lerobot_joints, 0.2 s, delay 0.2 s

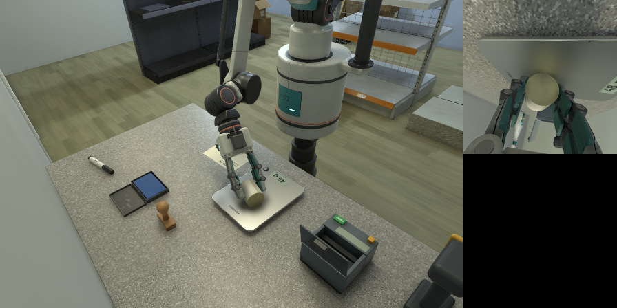R joints -14 55 161 41 68 -68, 637 305 54, 21 68 -71, -96 29 -1, 49. Torso joints 257. Camera 1007 738 625, -47 -63 -62, -77 63 -7
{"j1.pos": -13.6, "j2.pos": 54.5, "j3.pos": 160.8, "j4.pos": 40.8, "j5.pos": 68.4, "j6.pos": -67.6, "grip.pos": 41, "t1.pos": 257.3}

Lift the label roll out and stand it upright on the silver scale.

{"j1.pos": -14.0, "j2.pos": 53.1, "j3.pos": 159.3, "j4.pos": 39.2, "j5.pos": 69.1, "j6.pos": -68.9, "grip.pos": 32, "t1.pos": 257.4}
